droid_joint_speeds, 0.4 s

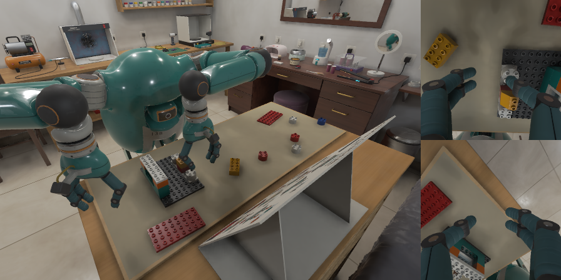R joints 113 91 -71 107 -75 98 -6, 473 -333 953, -3 -4 -100, -64 -77 5, 46, tips 0 -32 145, 12 31 146, -12 31 146. L joints 127 34 -77 90 -79 92 -10, 469 -51 921, 2 3 -100, -7 -100 -3, 47, tips 0 33 145, 12 -31 147, -12 -31 147. Torso joints 373. Base. Camera 886 -332 1334, -66 50 -56, 62 79 -2

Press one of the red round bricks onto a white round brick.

[0.00, 0.00, 0.00, 0.00, 0.00, 0.00, -0.01, 0.63, 0.000, 0.000, 0.000, 0.000, 0.000, 0.000, 0.000, 0.000, 0.000, -0.16, 0.72, 0.01, 0.44, 0.02, -0.01, -0.42, 0.62, 0.000, -0.001, 0.003, 0.000, 0.000, 0.000, 0.000, 0.000, 0.000, 0.000, 0.000, 0.000, 0.000]
